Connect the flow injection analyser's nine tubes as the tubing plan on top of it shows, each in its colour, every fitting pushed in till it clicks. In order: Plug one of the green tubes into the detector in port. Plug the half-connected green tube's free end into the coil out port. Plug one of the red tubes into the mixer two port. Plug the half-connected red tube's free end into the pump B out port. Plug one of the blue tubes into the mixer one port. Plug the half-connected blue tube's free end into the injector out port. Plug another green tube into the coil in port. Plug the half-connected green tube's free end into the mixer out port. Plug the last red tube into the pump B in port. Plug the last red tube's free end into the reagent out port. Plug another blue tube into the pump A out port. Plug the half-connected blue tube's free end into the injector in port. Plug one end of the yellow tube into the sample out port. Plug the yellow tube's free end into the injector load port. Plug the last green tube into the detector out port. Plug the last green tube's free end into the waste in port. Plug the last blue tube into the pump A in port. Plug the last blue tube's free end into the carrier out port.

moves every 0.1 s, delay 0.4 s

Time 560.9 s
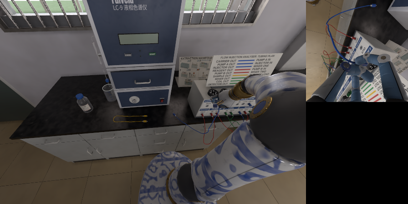C547 R598622359500591541502459591013t500528603i508500628m492500628e554535272 E495547

R529520509503498499500
R529520508503497500500
R527519507503498500500
R523516506503499499500e527519498
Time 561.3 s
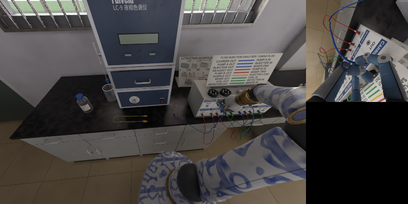C547 R611631361498589545498455589013t500528603i508500628m492500628e572540271 E495547

R513510504502499499500
hold
R500499500
hold
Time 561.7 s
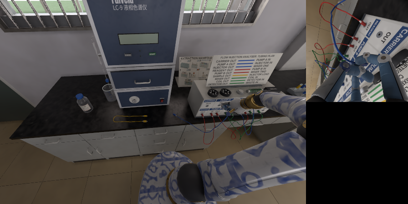C547 R624641365496587548495451587013t500528603i508500628m492500628e587549272 E495547

hold
hold
hold
R508501504
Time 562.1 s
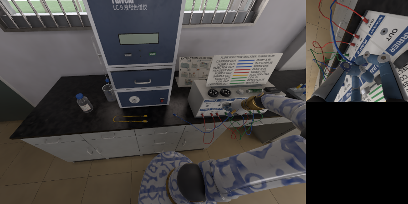C547 R627642366497587550494450587013t500528603i508500628m492500628e592552271 E495547

R516503509499500500500
R519507511498499500500e517517510
R518511511498499499500e518518510
R514515508e517517507
R507517506499500500500e514515504
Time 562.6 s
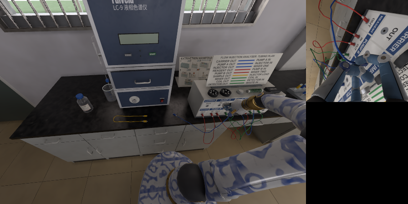C547 R628642366497587550494450587013t500528603i508500628m492500628e593553272 E495547

R503516505e510512503
R500513503
R500507501
R500502500
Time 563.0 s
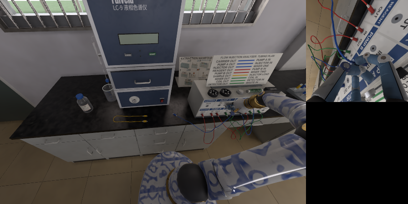C547 R635647370496588547493453588013t500528603i508500628m492500628e600560275 E495547

hold
hold
R499500502
R499501504
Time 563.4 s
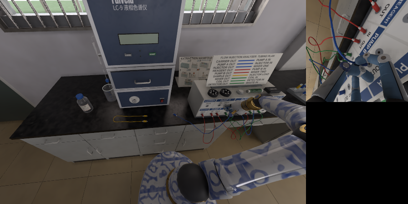C547 R636653372496588547493453588013t500528603i508500628m492500628e603564277 E495547

R500502506
R501501506
R502501506
R502501505
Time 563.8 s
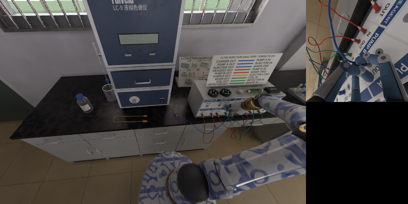C547 R636653372496588547493453588013t500528603i508500628m492500628e603564277 E495547

R501501505
R500499505
R499498505e502503500
R498498505e503504498
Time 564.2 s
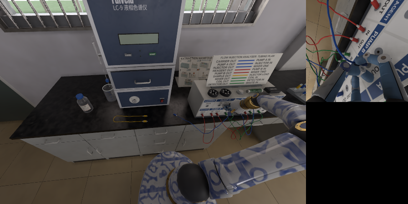C547 R636654375496588547493453588013t500528603i508500628m492500628e604566279 E495547

R498499505
R498500505
R498500505
hold
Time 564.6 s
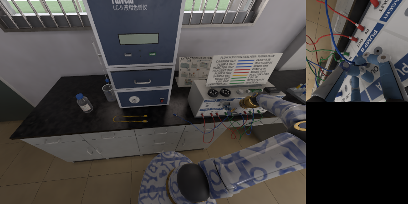C547 R636653376496588547493453588014t500528603i508499627m492499627e604566280 E495547

hold
R498500507
R497500510
R496500513
R496500514
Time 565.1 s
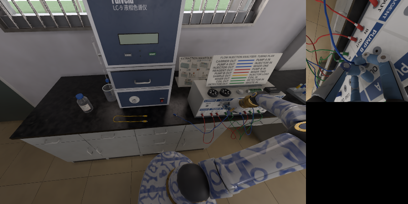C547 R636653377496588547493453588014t500528603i508498626m491498626e605567280 E495547

R496500513
R497499511
hold
R497500509t500500498
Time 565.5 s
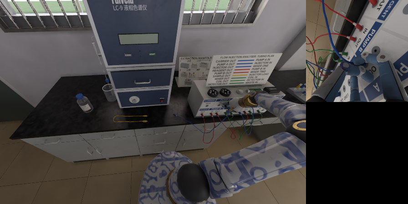C547 R636653379496588547494453588015t500528603i507495624m491495624e605568282 E495547

R499500504
R500500499
R501500496
R500500495
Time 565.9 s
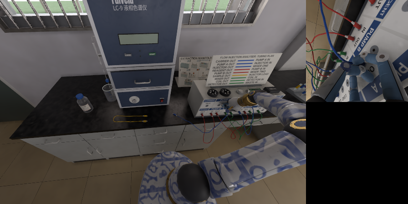C547 R636653380496588547494453588017t500528603i507494624m491493624e605568283 E495547

R500500496
hold
hold
hold
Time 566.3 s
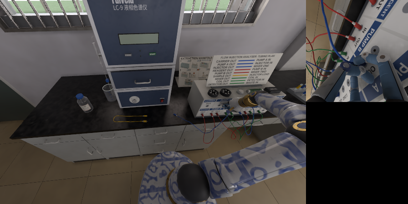C547 R636653378496588547493453588014t500528601i508497626m491496626e605568281 E495547

hold
hold
R501499499
hold
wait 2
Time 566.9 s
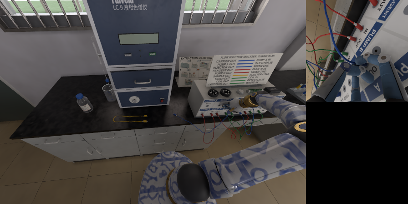C547 R636653377496588547493453588013t500528601i508500627m492500627e605568280 E495547

Rt500500501i512507506m488507506
Rt500500502i514511510m486511510
Ri513513510m487513510
Ri509510507m494506506
Ri497500504m504498504
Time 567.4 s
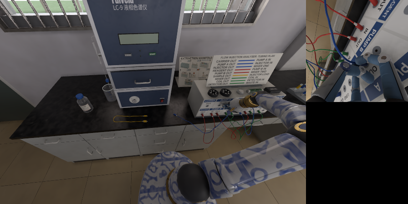C547 R636653377496588547493453588013t500528601i508500628m492500627e605568280 E495547

Rt500500498i492495502m508495502
Ri492494502m508496502
Ri495496503m504498503
Ri499499504m501500504
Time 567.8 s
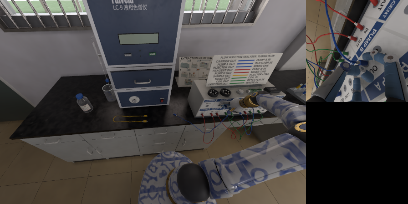C547 R636653377496588547493453588035t500528603i521513638m479512638e605568280 E495547

Rt500500501i501501504m498501504
Ri502502503m497502503
Rt500500501i502501502m498501502
Rt500500501
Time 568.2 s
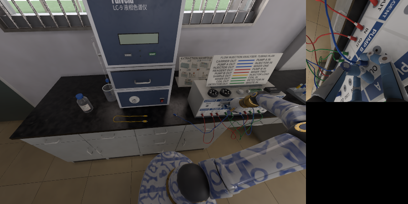C547 R636653377496588547493453588024t500528601i514508642m486508641e605568280 E495547

hold
R499500500
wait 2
R500500501
hold
R500500500
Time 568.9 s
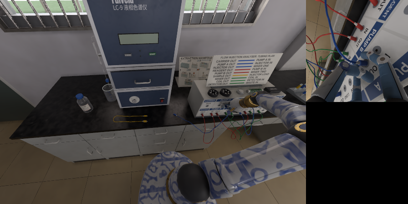C547 R636653377496588547493453588028t500528602i517510647m483509646e605568280 E495547

R500496499
R500490497
R500484496
R500481494
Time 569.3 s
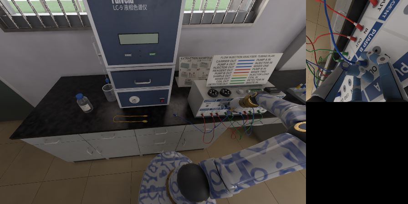C547 R636653377496588547493453588028t500528603i517510647m483509646e605568280 E495547

R501480491
R501479489
R500483491500500500500
hold
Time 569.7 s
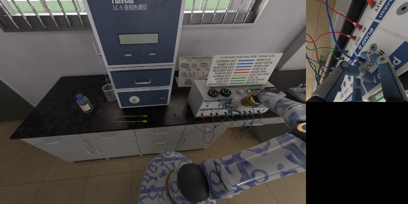C547 R636648376496588547493453588028t500528602i517510647m483509646e604566278 E495547

R500498500
hold
hold
R490499494500498500500t500475526i488493486m512494486
